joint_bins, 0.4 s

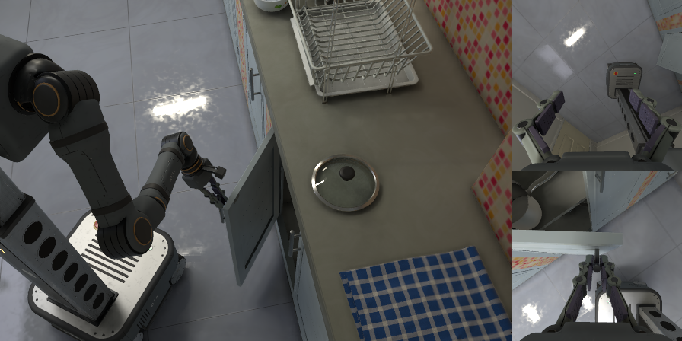R joints -40 34 119 0 -85 -69, 233 -413 275, 0 -45 -89, -100 1 0, 11. L joints 0 137 117 133 -70 20, 402 337 689, 0 0 -100, 0 -100 0, 106. Torso joints 688. Camera -321 -836 1477, 48 26 -84, 43 -90 -3

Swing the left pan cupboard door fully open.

154 83 130 131 101 142 0 129 127 128 127 127 128 255 128
